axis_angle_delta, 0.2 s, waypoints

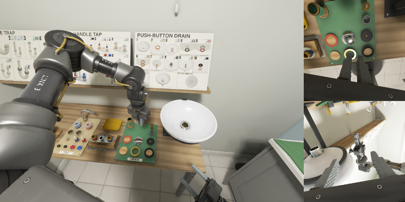R 353 -57 910, 44 89 16, -90 44 0, 70. L 490 241 970, 0 0 -100, -10 -100 0, 12. Base. Head 21 40. Camera 130 31 1472, 72 28 -64, 36 -93 0

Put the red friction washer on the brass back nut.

right position: 0.0 0.0 0.0
left position: -0.4 2.4 -5.0; rotation: 0.15 0.04 -0.99 1.8
base: 0.0 0.0 0.0
head: -0.1 0.0
